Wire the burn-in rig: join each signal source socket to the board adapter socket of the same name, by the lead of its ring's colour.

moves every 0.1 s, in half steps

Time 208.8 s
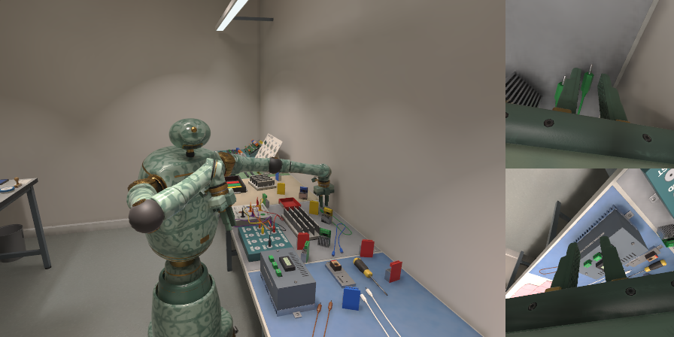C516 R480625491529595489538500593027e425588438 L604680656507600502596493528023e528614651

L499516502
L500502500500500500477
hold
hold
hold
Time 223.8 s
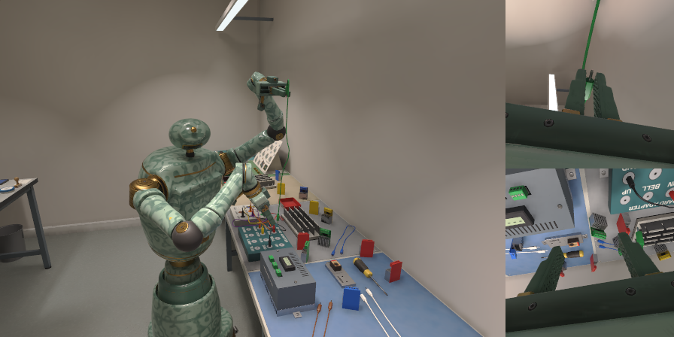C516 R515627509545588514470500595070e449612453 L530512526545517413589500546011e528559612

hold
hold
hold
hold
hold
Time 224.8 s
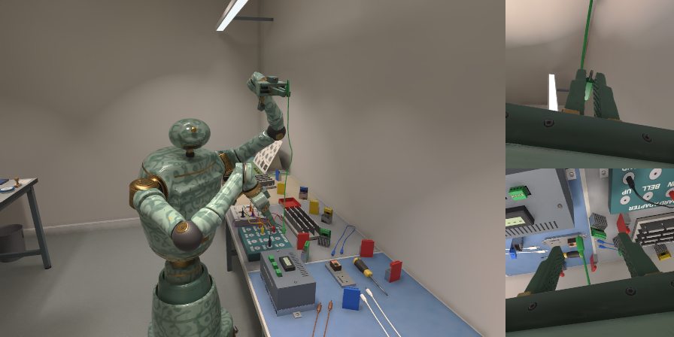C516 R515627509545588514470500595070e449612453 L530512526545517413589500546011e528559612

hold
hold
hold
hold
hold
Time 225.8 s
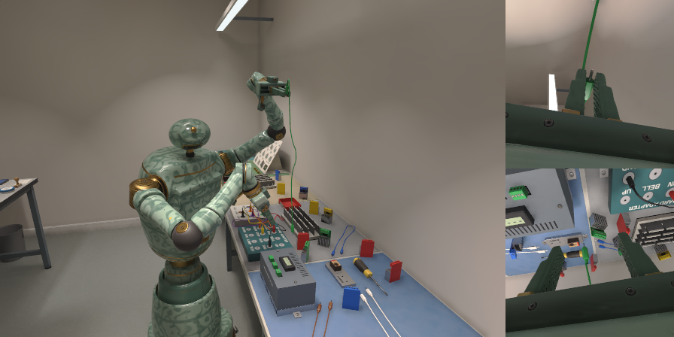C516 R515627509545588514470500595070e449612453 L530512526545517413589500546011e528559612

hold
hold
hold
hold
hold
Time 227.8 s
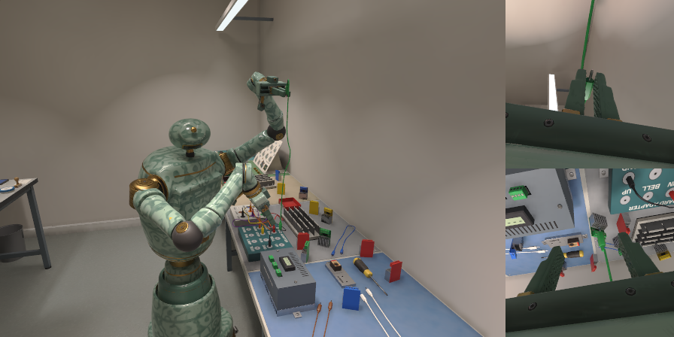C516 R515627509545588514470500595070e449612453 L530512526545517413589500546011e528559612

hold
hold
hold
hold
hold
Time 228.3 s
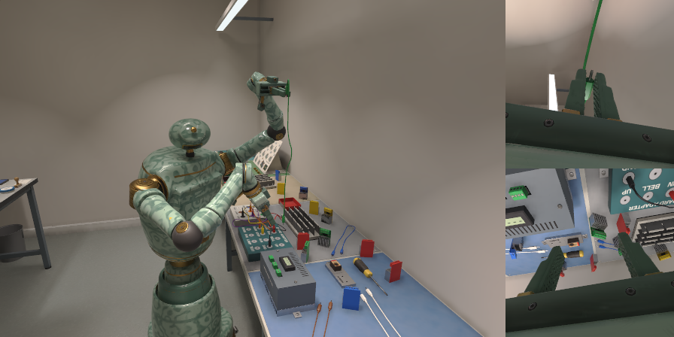C516 R515627509545588514470500595070e449612453 L530512526545517413589500546011e528559612

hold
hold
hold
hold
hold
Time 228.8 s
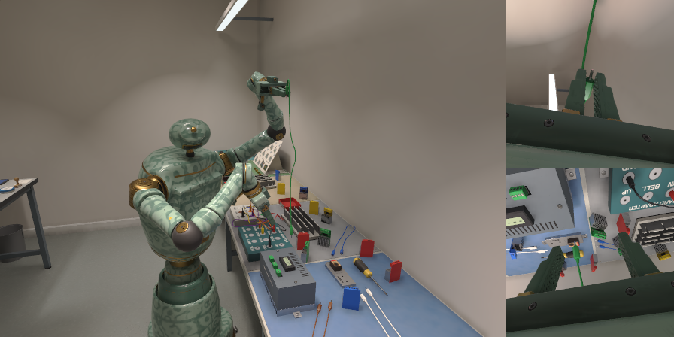C516 R515627509545588514470500595070e449612453 L530512526545517413589500546011e528559612

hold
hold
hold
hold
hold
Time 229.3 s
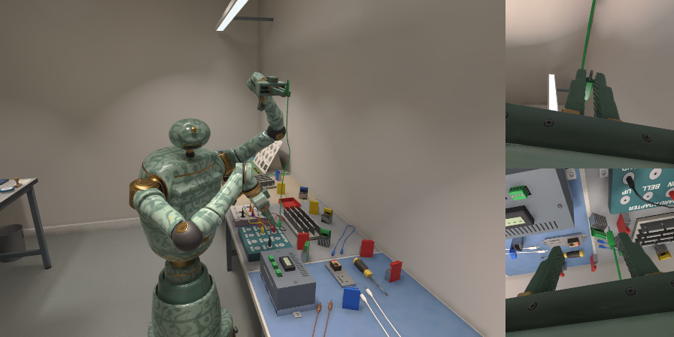C516 R515627509545588514470500595070e449612453 L530512526545517413589500546011e528559612

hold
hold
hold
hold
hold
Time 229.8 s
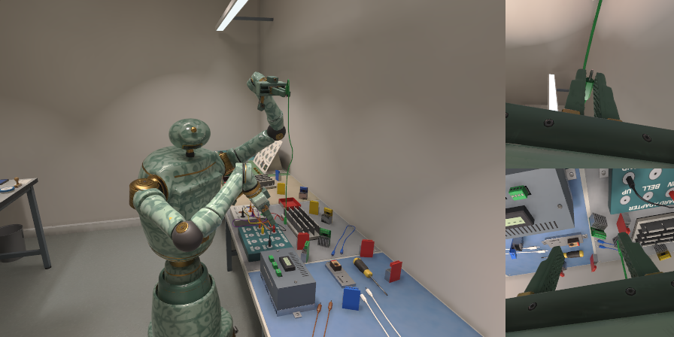C516 R515627509545588514470500595070e449612453 L530512526545517413589500546011e528559612

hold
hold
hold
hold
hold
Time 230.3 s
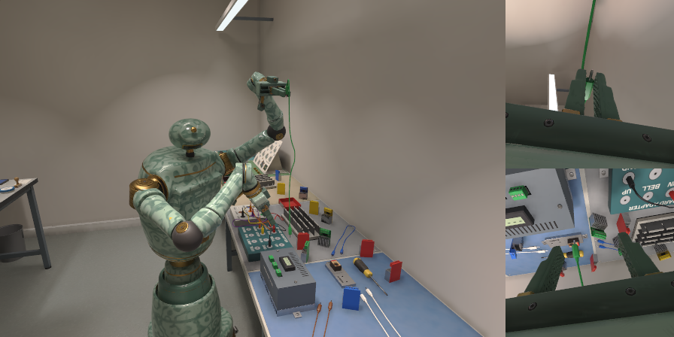C516 R515627509545588514470500595070e449612453 L530512526545517413589500546011e528559612

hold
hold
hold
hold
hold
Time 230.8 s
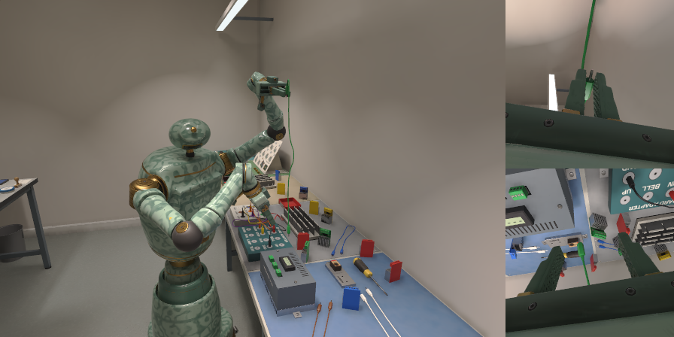C516 R515627509545588514470500595070e449612453 L530512526545517413589500546011e528559612

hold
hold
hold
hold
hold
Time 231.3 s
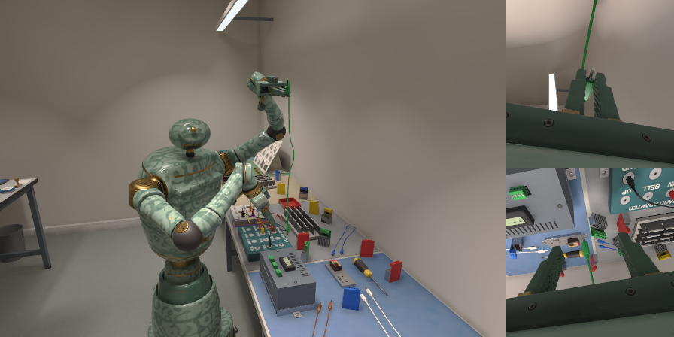C516 R515627509545588514470500595070e449612453 L530512526545517413589500546011e528559612

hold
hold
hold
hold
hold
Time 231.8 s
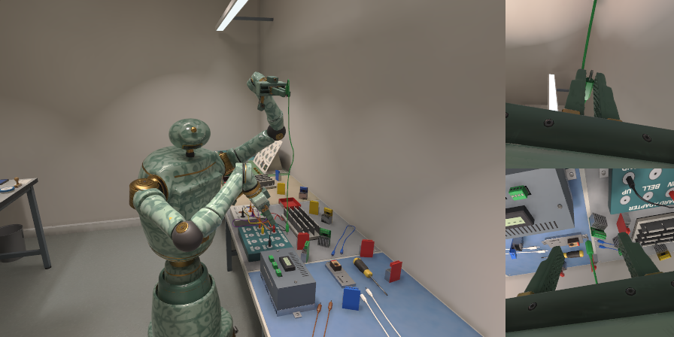C516 R515627509545588514470500595070e449612453 L530512526545517413589500546011e528559612

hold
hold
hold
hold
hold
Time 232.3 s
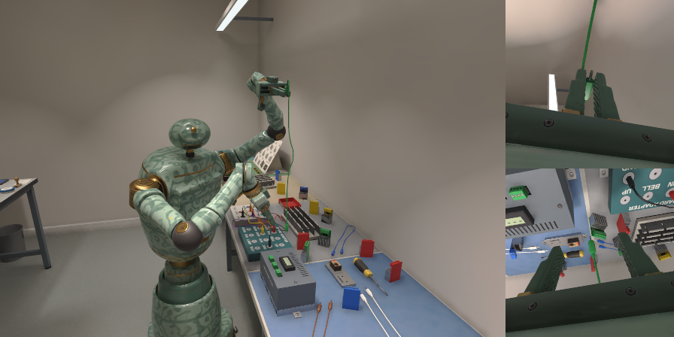C516 R515627509545588514470500595070e449612453 L530512526545517413589500546011e528559612

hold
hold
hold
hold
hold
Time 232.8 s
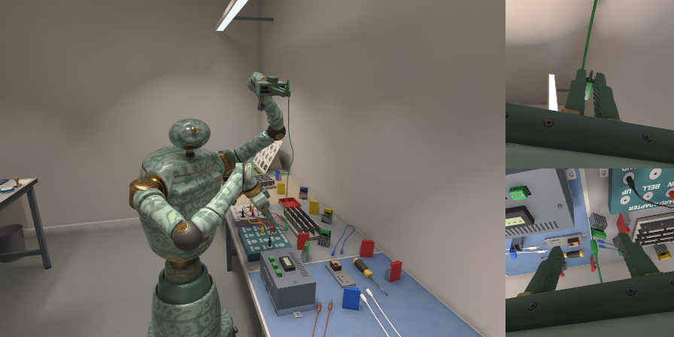C516 R515627509545588514470500595070e449612453 L530512526545517413589500546011e528559612

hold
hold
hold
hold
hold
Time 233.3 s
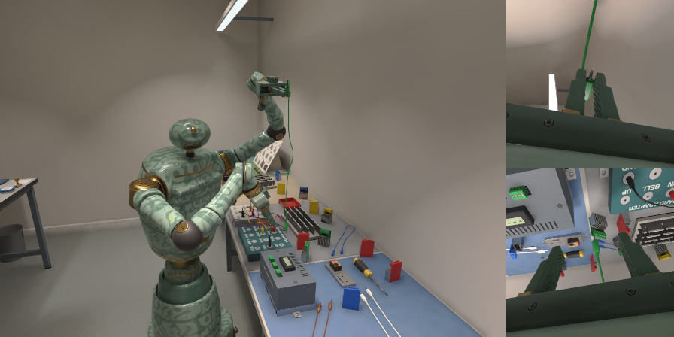C516 R515627509545588514470500595070e449612453 L530512526545517413589500546011e528559612

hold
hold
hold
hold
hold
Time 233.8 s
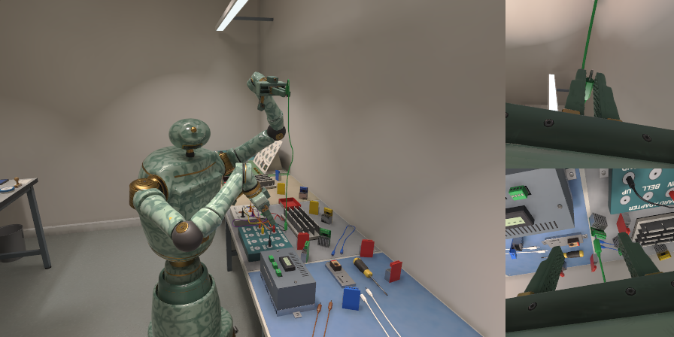C516 R515627509545588514470500595070e449612453 L530512526545517413589500546011e528559612

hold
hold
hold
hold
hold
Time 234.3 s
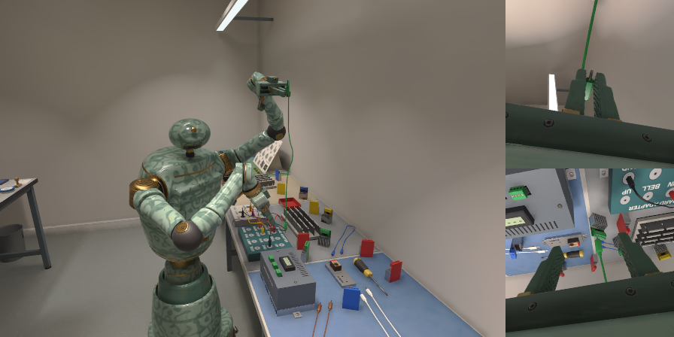C516 R515627509545588514470500595070e449612453 L530512526545517413589500546011e528559612

R519520511501500498480e511528518
R537540521502500496500
R538544524
R531536518499500497500 L500500500
R517520510
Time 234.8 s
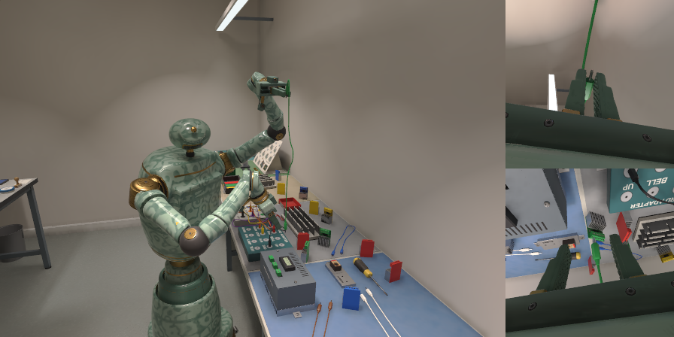C516 R523635513546588515469500595050e453621459 L530512526545517413589500546011e528559612

hold
hold
hold
hold
hold
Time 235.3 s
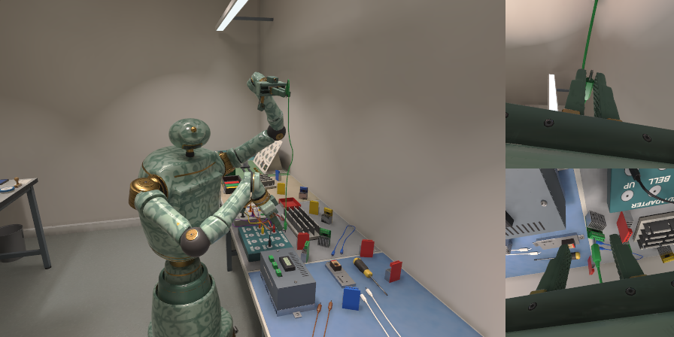C516 R523636513546587515470500595050e453621460 L530512526545517413589500546011e528559612

hold
R517508510502500501484
R536516518
R537514519502498501500
R529506513
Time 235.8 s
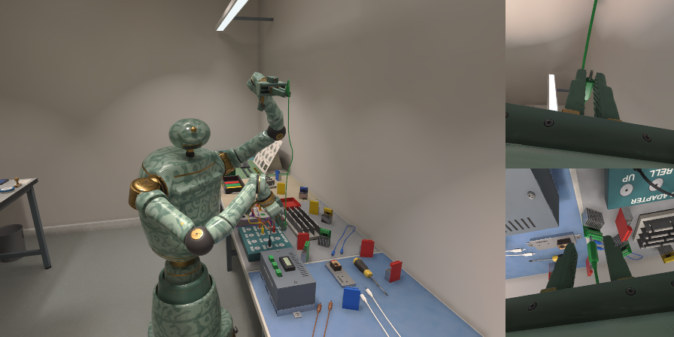C516 R529639516545588516469499595034e456623464 L530512526545517413589500546011e528559612

R515500507
hold
R500498500
R500498500500500500466
hold
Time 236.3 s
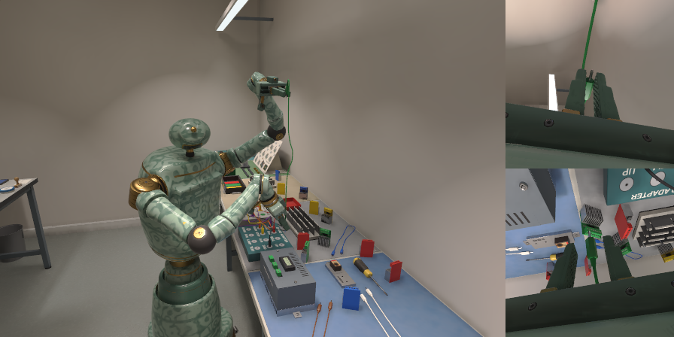C516 R531639517545588516469498595034e457623466 L530512526545517413589500546011e528559612

hold
hold
hold
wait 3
R490490484500506500500 L509522515504506502500
R477482463499512502500e483490475 L521548531509512504500
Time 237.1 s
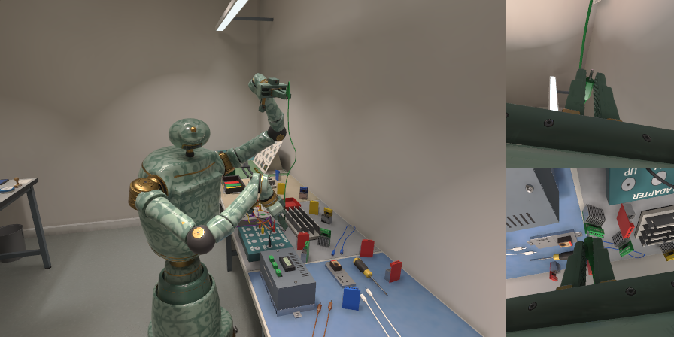C516 R530637514546588515472498596011e457622465 L531515528543519412590500544011e529561614

R466472443498518504500e472478459 L532564545514520508500
R456464427500524504500e464466449 L534572551517528510500
R451460419500526504500 L529578548519530511500
R452460417498526505500 L522584539521530512500
R451460419498526505500 L512588527521530512500
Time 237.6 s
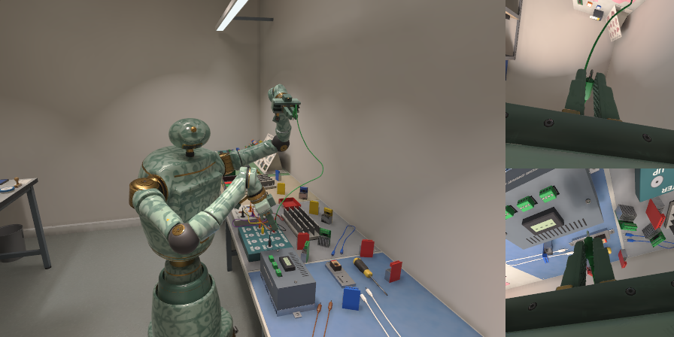C516 R518628494545589504494499600011e446614451 L539536540517537409598503520011e535576626

R449460418500526504500 L503592517519530511500
R449460418501526503500e446464460 L492594507519530511500
R450458416499526502500 L485598500519532511500
R452460417497526501500 L477598492519530511500
R451460419497526501500 L470598484518530513500
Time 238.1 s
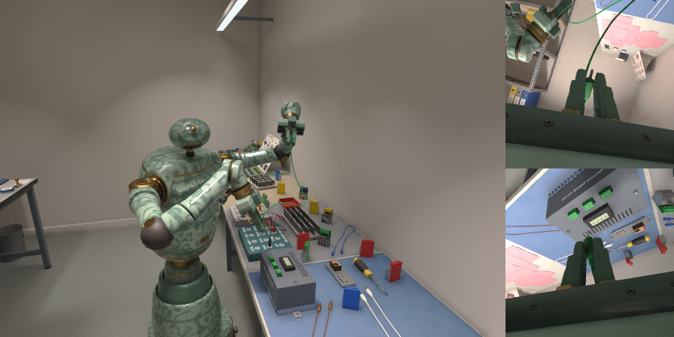C516 R505617472544590493518499598011e431603440 L536563540487552415599513493011e537590631

R451458419499526502500 L459598475518532513500
R451458419499526502500e444474479 L452600470519532511500
R451460419498526499500 L447602463517530510500
R451460419498526499500 L441602456517530512500
R451458419498526499500 L436600447517532512500
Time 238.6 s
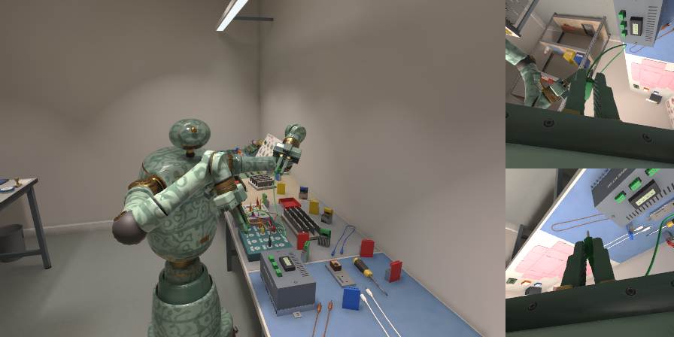C516 R492606450541589482541499591011e415595434 L522590530458561433591527468011e539602623

R452460421497526497500 L431598443517530512500e501550430
R461468436497522497500 L442580448513524510500e497544435
R472476455498516499500 L458556461508516506500e496530450
R486486478 L477530479504508502500
L494508495502502501500
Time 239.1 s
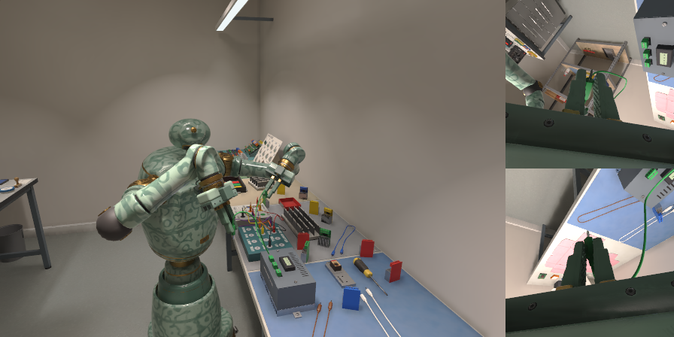C516 R484599437539589475554500584011e405591433 L511607519444563447582536456011e539612609

R499498502 L499498502
hold
hold
hold
B498500506
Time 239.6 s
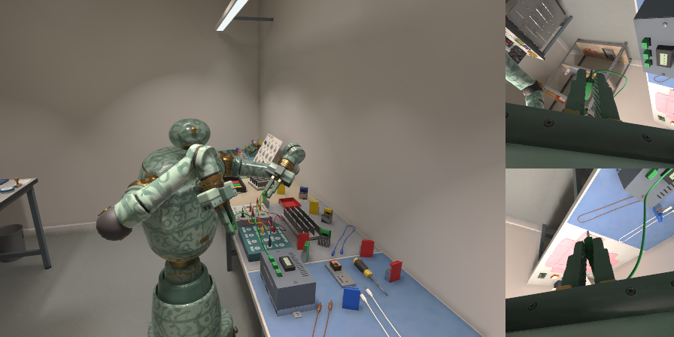C516 R484599437539588475553500585011e405591433 L511607519444563447582536456011e539612609

B495500516
B491501528
B488501539
B485501549
B482501557
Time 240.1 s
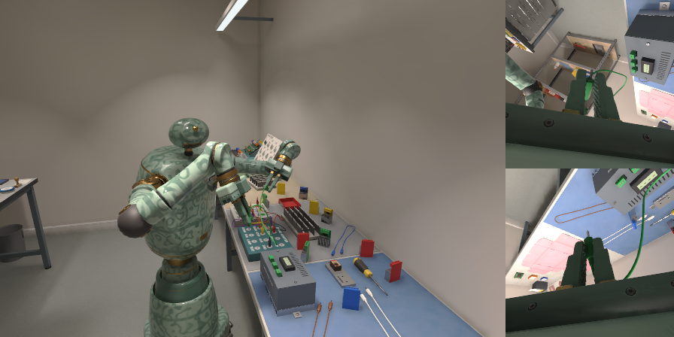C516 R498600452542589481541500591011e418591436 L512607537452563439588536468011e530612627

B480501564
B478501571
B476501575
B475501578
B476501577
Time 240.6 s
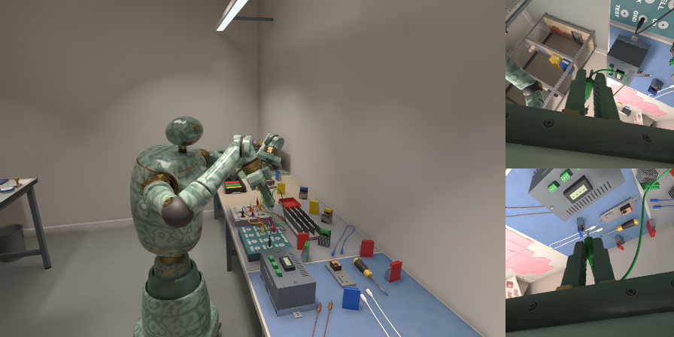C516 R517599488546589493515500599011e444591450 L508606573470563428593536493011e501612663

B476501577
B477500574
B478500570
B480501563
B482501556
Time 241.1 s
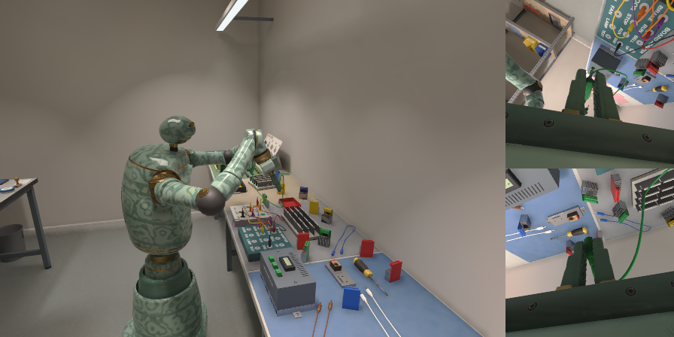C516 R525599524546588506488500599011e465591469 L494606604490563423592536518011e463612690

B486501546
B489501536
B492501525
B495500514
hold
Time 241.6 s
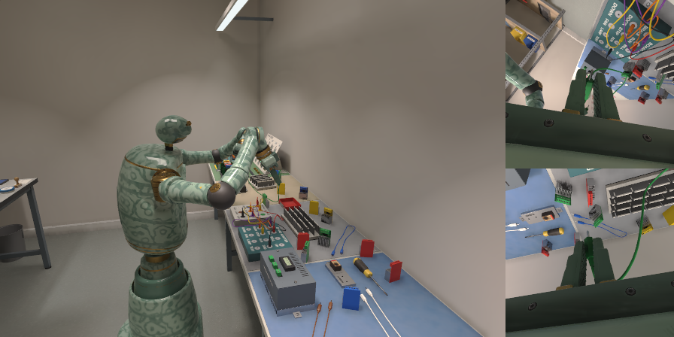C516 R526599539546588510478500598011e473591480 L486606616498563423589536527011e443612699

hold
hold
hold
hold
hold
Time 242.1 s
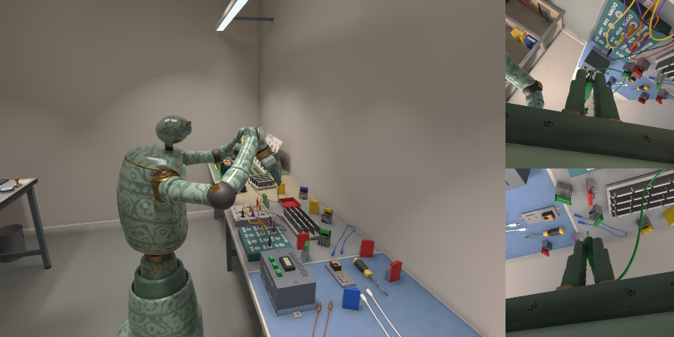C516 R526599539545588510478500598011e473591480 L487606615498563423589536527011e443612699

hold
hold
hold
hold
hold
R502540501 L502506501
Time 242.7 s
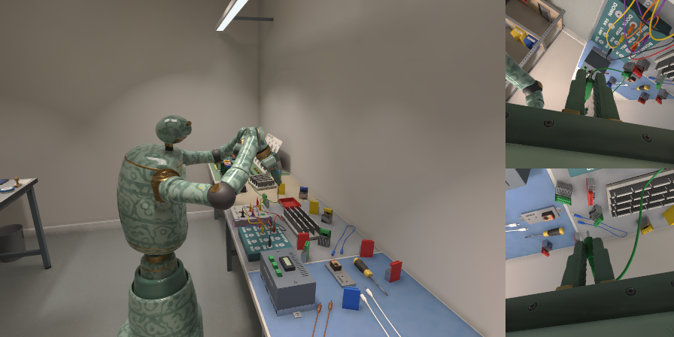C516 R526600539546588510478500598011e473591480 L487607615498563423589536527011e443612699

R505582502 L503512503502500501500
R509608500 L505518502504502502500
R509616500 L505518504
R506618501 L503518503502500501500
R505618502 L503516503502500501500
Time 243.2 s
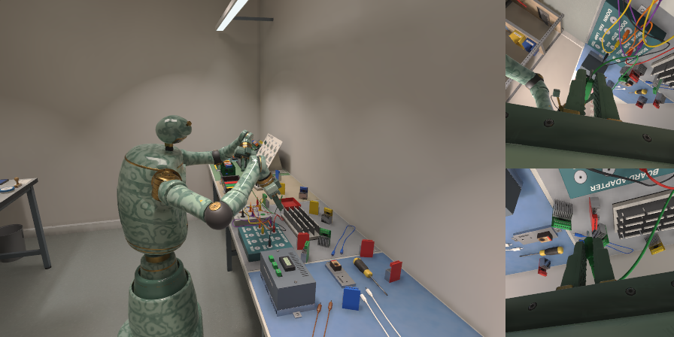C516 R529631539545589510479500598011e470607476 L488612616497565424589536527011e443614699

R503620503 L503514503502502501500
R500618500503498499500 L504510502
R498602499 L502504501502500501500
R498582499
R497558501
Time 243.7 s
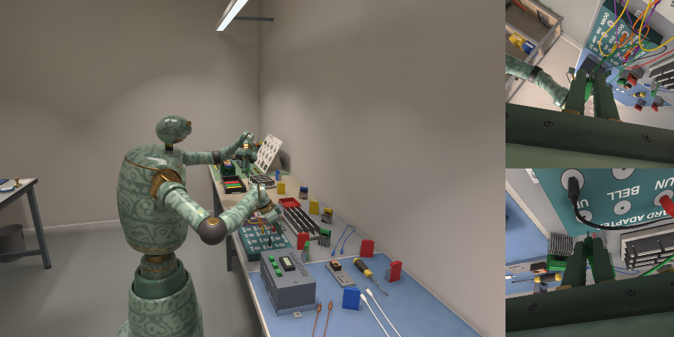C516 R529659539546588511478500597011e465620474 L489613617496566425589537527011e443614698

R497536501
R498516499
hold
R500498500
hold
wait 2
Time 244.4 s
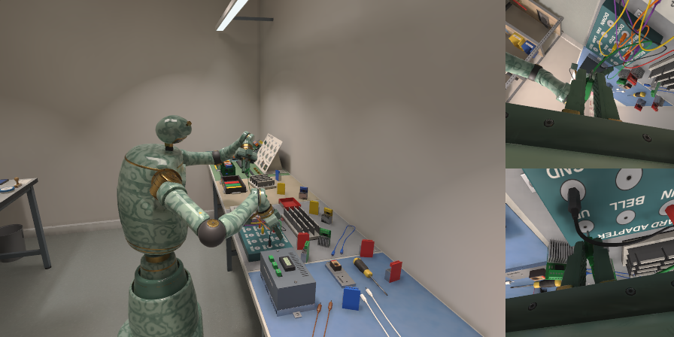C516 R529662539546588511478500597011e464622474 L489613617496566425589537527011e443614698

R503502497
R509508495
R505510498
R501510498
R498512499
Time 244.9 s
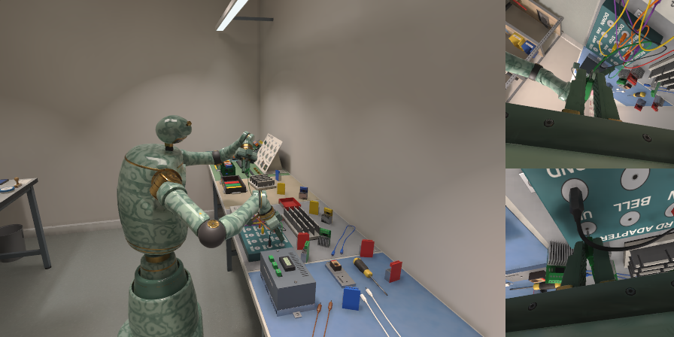C516 R531665539546588511478500597011e464622474 L489613617496566425589537527011e443614698

R498514499
R500510500
hold
hold
R498504499
R498512499499500502500
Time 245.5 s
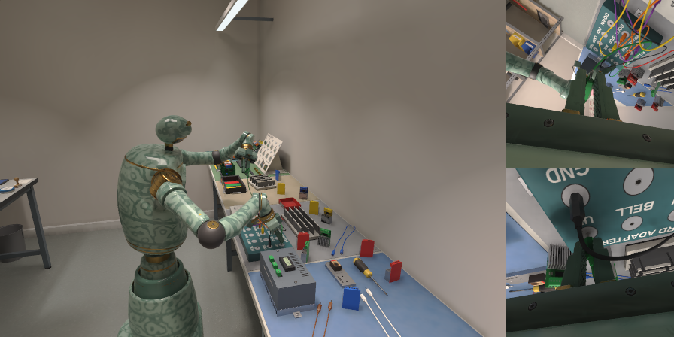C516 R531667539546588511478500598011e463623474 L489613617496566425589537527011e443614698

R500524500498500504500
R502534501
R502530501498500504500
hold
hold
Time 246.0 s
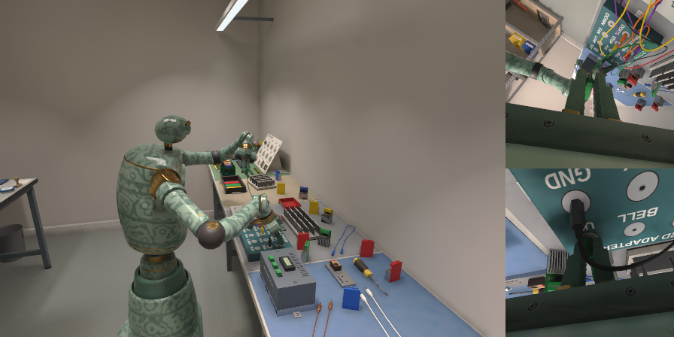C516 R531669539545588510478500598011e464624475 L488613617496566425589536527011e443614698

hold
R500510500501500503500 L503500499
R498500499502500501516
R498498499
R497496501
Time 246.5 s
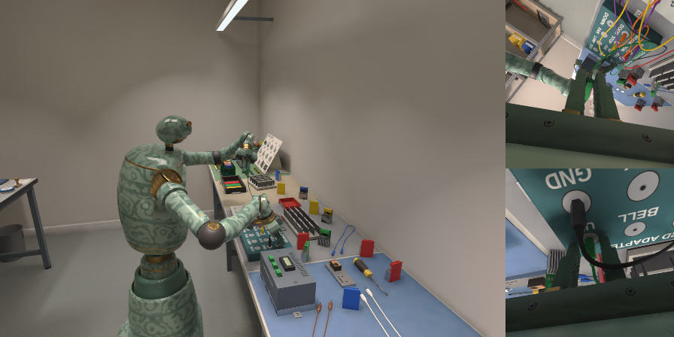C516 R531669539545589511478500597027e463624474 L489613617496566425589537527011e443614698

R497496501
R500490500500500500513
R500456500
R500416500
R500390500
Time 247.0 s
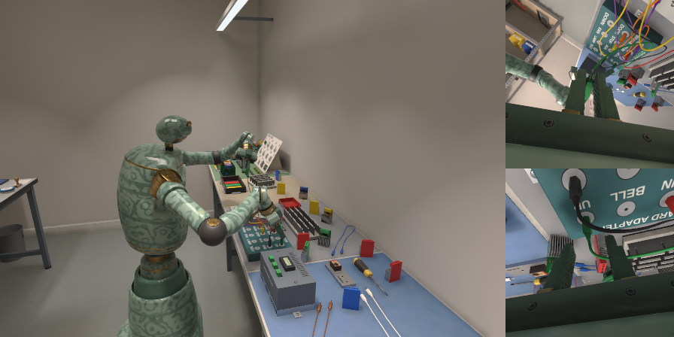C516 R531656539545588511478499597040e465621474 L489613617496566425589537527011e443614698

R497380503503502503500
R484380515514502513500
R468388532523500521500
R445410554530500527500
R423432573533500530500
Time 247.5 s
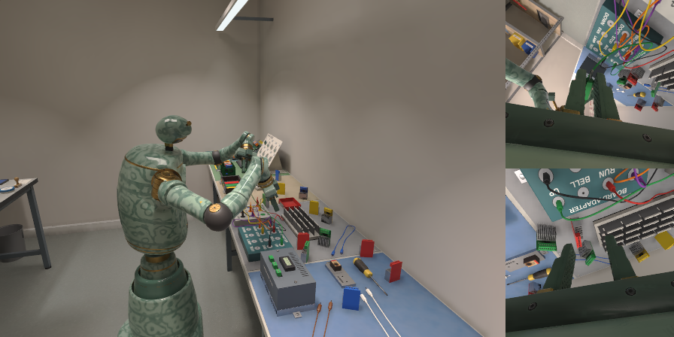C516 R521628548531591527480478596040e469608476 L489613617496566425589537527011e443614698

R409452586533500535500
R402468592534500537500 L497502497
R399474593535500540500 L497518477
R397472592532500541500e520510524 L496538454
R400472591528498539500 L496550441
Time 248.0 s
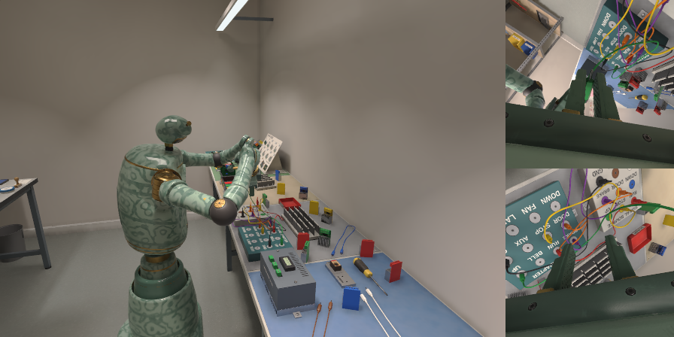C516 R495619572500585553493447584040e474606480 L489619610496566425589537527011e445617696

R404476591526498536500 L495554438
R421486596521498527500 L494546449
R446500596513500519500 L495532463
R484514574508500510500 L498516479
R518524543
